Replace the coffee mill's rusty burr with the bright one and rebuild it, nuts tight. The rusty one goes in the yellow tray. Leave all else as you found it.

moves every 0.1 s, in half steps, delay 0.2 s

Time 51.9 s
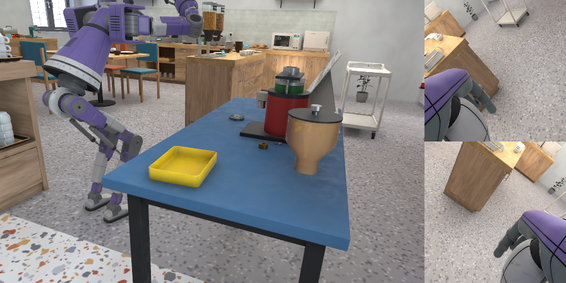C520 R455500744500600500536500593032t515514624i515579626m506543574r490540566e475493665 L376500796500600500429500429040t515491625i515416626m507456574r490460566e294486764

R500550498e506544499 L500550500e507560509
R500550500e506542499 L500550502e505554507
R502542500e506536501 L500542502e503546507
R502540500e506536503 L500540500e505546507
R500540500498500502500e505538505 L500540500498500502500e507548509
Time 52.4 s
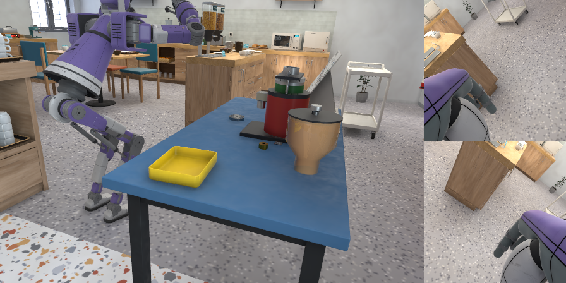C520 R455511744500600500536500593032t515514624i515579626m506543574r490540566e476503665 L376511797500600500429500429040t515491625i515416626m507456574r490460566e295500766

R500538502e505536507 L502538500e507544509
R500540502e507540505 L502540500e505548509
R500544500e507546505 L500544500e505554509
R500544500e507546505 L500544500e505554509
R500540500e507542505 L500540502e505548509
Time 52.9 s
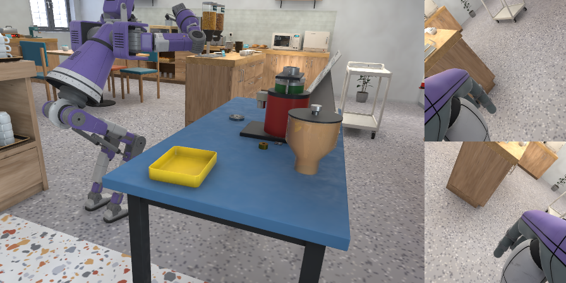C520 R455523745499600499536501593032t515514624i515579626m506543574r490540566e478514666 L376523797499600499429499429040t515491625i515416626m507456574r490460566e296513768

R500540500e509544505 L500540502e505550509
R502542500e509546507 L500542500e507554509
R502542500e509546507 L502544500e507554509
R500544500e509546507 L502544500e506554511
R500542500e509546507 L500542500e506554511
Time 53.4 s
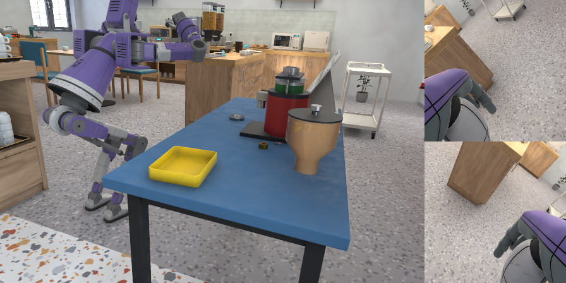C520 R456534745499600499536501593032t515514624i515579626m506543574r490540566e480525668 L376534797499600499429498429040t515491625i515416626m507456574r490460566e298527771

R500542500e509546509 L500542500e506554511
R500546500e509550509 L500546500e506556511
R500542502e509546509 L500542500e506552511
R500542500e509544509 L500542500e506554511
R500542500e509546509 L500542500e506556511
